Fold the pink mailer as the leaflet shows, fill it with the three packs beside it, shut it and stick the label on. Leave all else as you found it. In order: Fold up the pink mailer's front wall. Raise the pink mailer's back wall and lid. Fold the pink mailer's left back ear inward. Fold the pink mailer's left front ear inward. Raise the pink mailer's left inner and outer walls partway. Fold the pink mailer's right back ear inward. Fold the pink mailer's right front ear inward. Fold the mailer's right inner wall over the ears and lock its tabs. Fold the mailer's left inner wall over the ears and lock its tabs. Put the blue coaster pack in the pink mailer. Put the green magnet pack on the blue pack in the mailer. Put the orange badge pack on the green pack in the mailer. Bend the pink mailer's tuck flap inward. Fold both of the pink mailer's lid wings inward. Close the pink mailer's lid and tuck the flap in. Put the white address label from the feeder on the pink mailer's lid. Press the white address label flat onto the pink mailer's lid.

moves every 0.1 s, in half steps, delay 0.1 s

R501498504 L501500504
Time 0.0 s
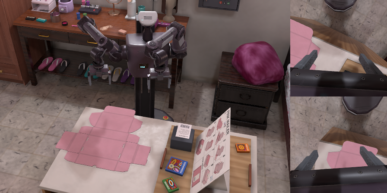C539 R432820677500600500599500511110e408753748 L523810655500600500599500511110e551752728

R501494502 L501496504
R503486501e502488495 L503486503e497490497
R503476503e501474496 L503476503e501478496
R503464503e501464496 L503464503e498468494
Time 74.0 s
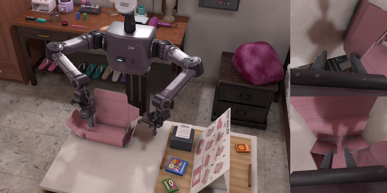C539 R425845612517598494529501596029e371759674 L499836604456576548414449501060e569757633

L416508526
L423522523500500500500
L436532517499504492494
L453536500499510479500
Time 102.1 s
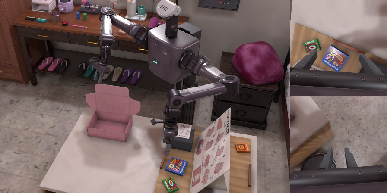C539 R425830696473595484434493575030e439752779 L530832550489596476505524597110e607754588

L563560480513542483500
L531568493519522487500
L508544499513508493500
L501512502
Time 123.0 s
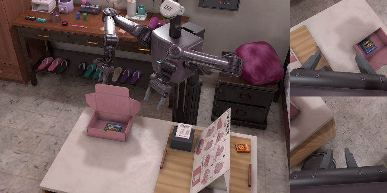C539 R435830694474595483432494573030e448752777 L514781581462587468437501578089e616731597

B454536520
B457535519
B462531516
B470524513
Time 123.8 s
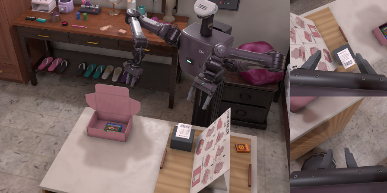C539 R478829687474595481425493566030e481752771 L567780581464586465430500572089e662731606

B500527508
B498540513
B497549516
B497554518
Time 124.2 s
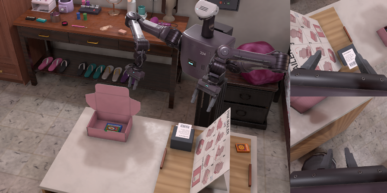C539 R484830678476595480424494565030e487752761 L575780574466587464428501570089e674731601

B497556519
B497554518
B497548516
B498540513
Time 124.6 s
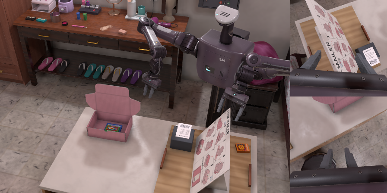C539 R508829655476595479420493560030e504752739 L605780557467587462425500566089e700731591

B499530510
B499518506
hold
hold
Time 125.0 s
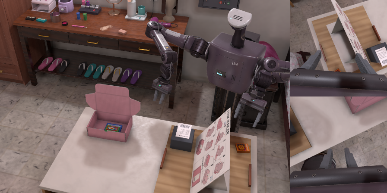C539 R521829643476595479418493557030e515753728 L622780548468587461422500563089e715731585

hold
hold
hold
hold
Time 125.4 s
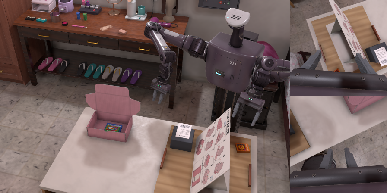C539 R519830645477595478418494558030e514752728 L619780550469587461423501563089e714731585

hold
hold
hold
L531534508507484495500
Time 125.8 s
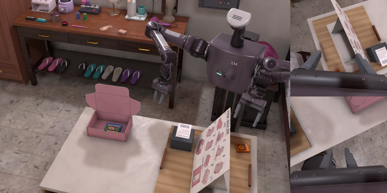C539 R521829644477595478418493557030e515752728 L621780549468587461422500563089e715731585

L562568514514468491500
L568580518518464491500
L557580522519466493500
L537582531517472494500e497512491
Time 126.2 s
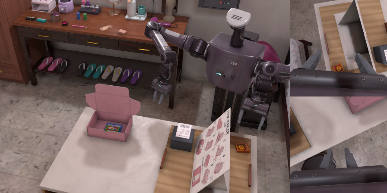C539 R520830644477595478418493557030e515752728 L631792552480591464412499547089e717735584

L518582538517476494500
L509582543518478496500
L505584545516480498500
L505584543516480498500
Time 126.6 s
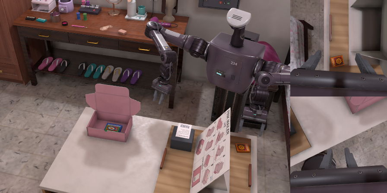C539 R520829644477595478418493557030e515752728 L636811559490596474404498529089e715738581

L505582543518480498500e469510479
L503582544518480498500e471508478
L503582544516480498500e470516477
L503582544516480498500e472526476
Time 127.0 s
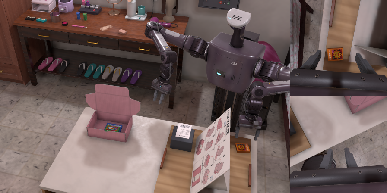C539 R520829644477595478418493557030e515752728 L637830569496599486401497513089e710741577

L504576541516482498500e479540476
L502544525510490499500e490532483
L503512508
hold
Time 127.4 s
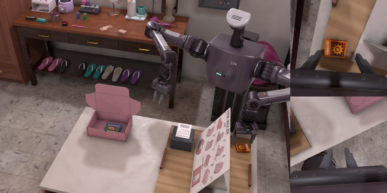C539 R520829644477595478418493557030e515752728 L637846576499600497400499500089e706748572

hold
L507528502504502499500
L515556499506502498497e500538489
L512552498504502499500e499538490
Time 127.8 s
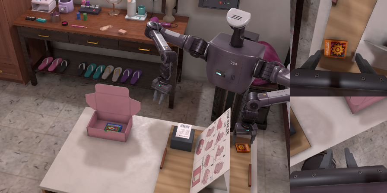C539 R520829644477595478418493557030e515752728 L638848577499600498400499500089e705749571

L506536500e497528492
L503518501500500500497e496516495
hold
hold
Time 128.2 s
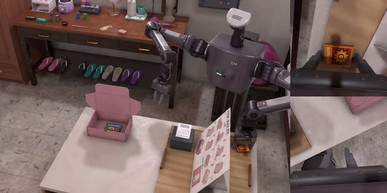C539 R520830644477595478418493557030e515752728 L639857576500600500400500501085e705756570

L501498502500500500497
hold
L503498501500500500497
hold
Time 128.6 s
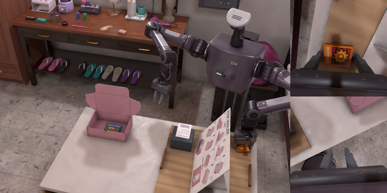C539 R520829644477595478418493557030e515752728 L639857576500600500400500501082e705756570

L501498502500500500497
hold
L503500501500500500497
L503500501
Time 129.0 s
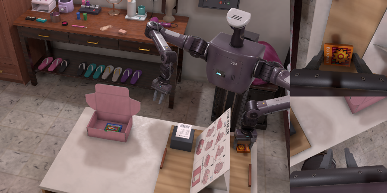C539 R520829644477595478418493557030e515752728 L639857576500600500400500501076e705756570

L501500502500500500497
hold
L500498500501500502497
hold
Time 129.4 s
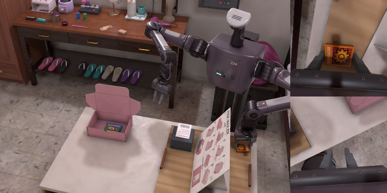C539 R520829644477595478418493557030e515752728 L639857576500600500400500501070e705756570

hold
L503500501
hold
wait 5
R503500456506500498500e489460427 L503484503498500501500
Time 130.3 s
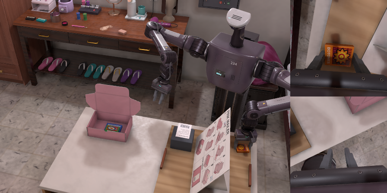C539 R520830644477595478418493557030e515752728 L639857576499600500400499501069e706756570

R506502409511502496500e488428360 L503464501496502501500
R511506388513500495500 L502440493493504505500
R513504387514500497500 L508418487487512505500
R514500395514500497500 L517418471477534506500
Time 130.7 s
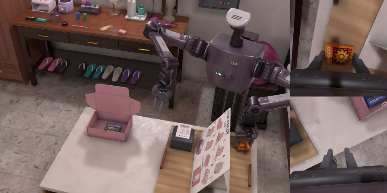C539 R521830628479597485419491557030e513741705 L639849576498600497400498503069e709754572

R512500398511500496500 L523430451468556505500
R510502397511502496500e544494374 L526440442463566498500
R507502402511502496500e557494380 L525448440464566494500
R504502439506500498500e540498428 L516470460479540495500
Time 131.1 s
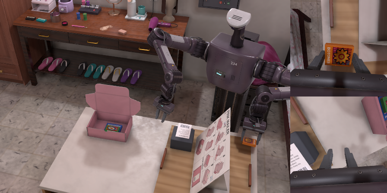C539 R523831604482598496419488557030e521737674 L643833566490597477408500540069e722756580

R501498480 L505490490493514498500
L498494505497502499500
hold
L499498503
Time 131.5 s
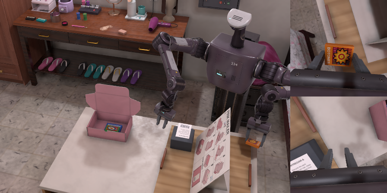C539 R524831595483599499419487557030e526737665 L645829560487594470417507556069e726758583

hold
hold
hold
L499498503
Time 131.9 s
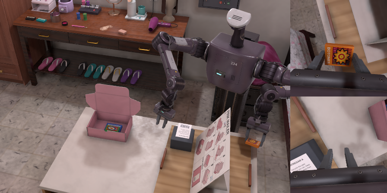C539 R524831595483599499419487557030e526737666 L645830560487595470417507556069e726758583

hold
hold
hold
B500499501
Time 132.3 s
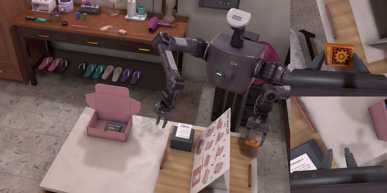C539 R524831595483599499419487557030e525737666 L645829560487595470417507555069e726758583

B499493508
B496482520
B494470534
B492458546
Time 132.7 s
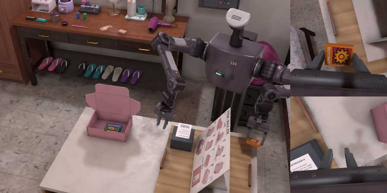C539 R524832593483599498416487553030e523737665 L647830563489595470415506552069e726758588

B491449556
B490443563
B491440567
B491440567
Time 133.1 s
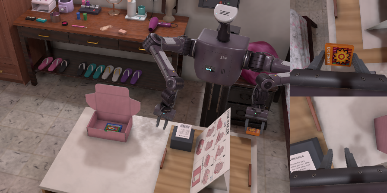C539 R524831591484599495408487537030e512737661 L650829584494594468407507536069e725758619

B491442564
B491447559
B493455551
B494465540
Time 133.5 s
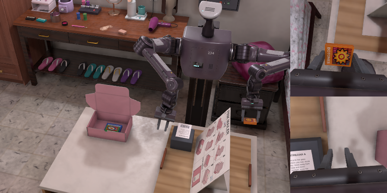C539 R525831587485599492403487519030e500737653 L650829605501594467402507517069e717758655

B495477527
B498490513
B500496502
B500491497
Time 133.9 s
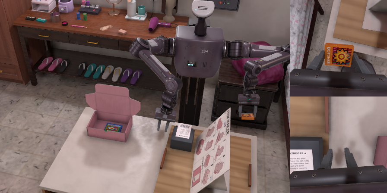C539 R525831586486599491402487512030e495737648 L649829612503594467401507510069e711758670

B500481497
B501472497
B501464495
B501456494
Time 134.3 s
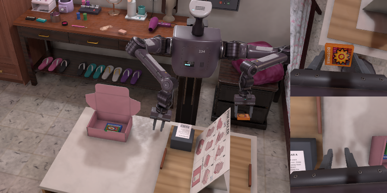C539 R516831587485599491402487513030e487737650 L640830612502595467401506511069e703758669

B501450494
B502445494
B502441492
B501438492
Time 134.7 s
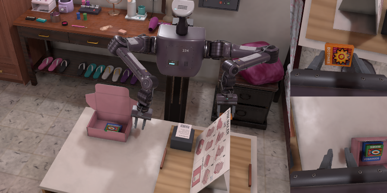C539 R490831591485599491402487515030e464737654 L615830613502595467401507513069e680758669

B501435492
B502434492
B502434491
B501436491
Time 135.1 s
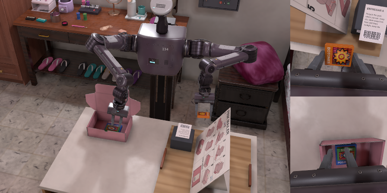C539 R457831596485599492402487517030e434737660 L582829615501594467401507516069e650758669

B501439492
B501442493
B502447493
B502453493
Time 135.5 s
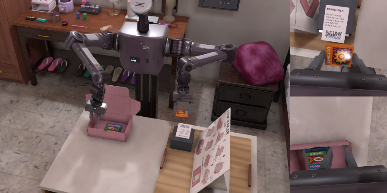C539 R427831602485599492403487520030e405737667 L553829618501595467402507518069e622758671

B501460495
B500467496
B501475497
B501484498
